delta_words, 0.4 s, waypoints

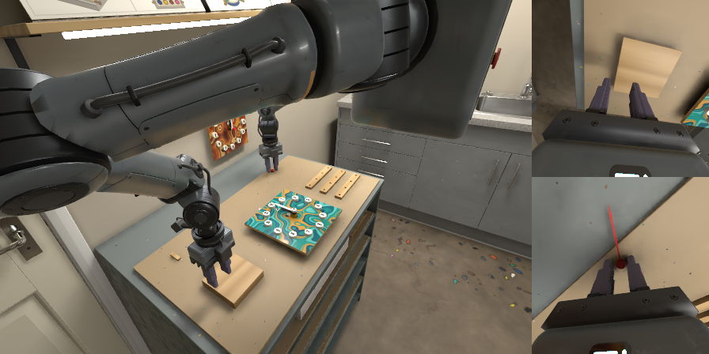R -12 604 1062, 1 100 0, 93 0 37, 27. L -150 529 425, 0 100 0, 59 0 81, 36. Base. Camera 633, -4 52 85, 100 7 0

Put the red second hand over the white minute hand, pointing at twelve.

R down 3 away 1 tipaway 0 close 27 L right 0 ccw 1 B500500500
